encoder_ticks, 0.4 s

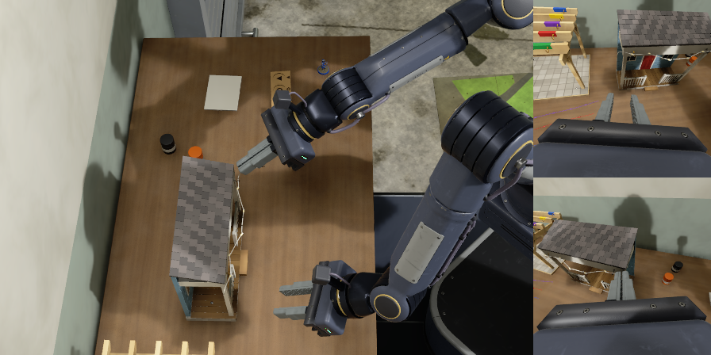R joints -49 92 31 37 120 -18 19, 447 511 162, 34 79 -51, 92 -39 0, 1. L joints 89 16 1 120 104 43 30, 220 629 126, 68 44 -59, 54 -84 0, 30. Torso joints 518. Camera -236 966 1451, 42 -31 -85, -67 -74 -7
1489,3089,2398,2464,3410,1839,2261,1,3066,2227,2059,3408,3227,2535,2389,30,518

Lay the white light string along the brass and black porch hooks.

1489,3089,2398,2464,3410,1839,2260,0,3066,2227,2059,3408,3227,2535,2389,30,518
